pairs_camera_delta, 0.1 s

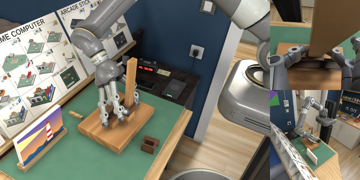R -20 52 887, 53 84 10, -52 41 -75, 43, tips 0 -35 176, 30 95 177, 0 31 178, -30 110 168. Base. Camera 709, 8 -79 -61

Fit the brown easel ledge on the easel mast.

position x=+1 y=+0 z=+0 grip=+12 thumb thumb_x=+0 thumb_y=-8 thumb_z=+0 index index_x=+0 index_y=+9 index_z=-4 middle middle_x=+0 middle_y=+9 middle_z=+0 ring ring_x=+0 ring_y=+2 ring_z=-2
